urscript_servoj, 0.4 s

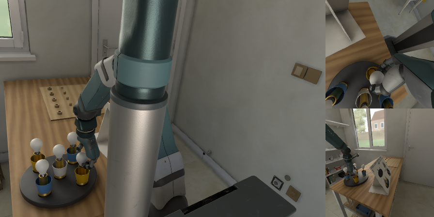R joints -6 24 115 42 164, 529 41 159, 56 22 -80, -74 -29 -60, 38, tips 15 19 124, 21 72 125, 4 72 124. Torso joints 614. Base. Camera -235 280 796, 71 -55 -44, -55 -82 14
servoj([-0.0973, 0.4112, 2.0021, 0.7256, 2.8638])
rq_move(153)
set_thumb([0.015, 0.019, 0.124])
set_index([0.021, 0.072, 0.125])
set_middle([0.004, 0.072, 0.124])
set_torso([0.614])
set_base([0.000, 0.000, 0.0000])

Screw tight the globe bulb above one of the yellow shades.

servoj([-0.1053, 0.4142, 2.0009, 0.7219, 2.9618])
rq_move(147)
set_thumb([0.015, 0.017, 0.124])
set_index([0.021, 0.074, 0.125])
set_middle([0.004, 0.074, 0.124])
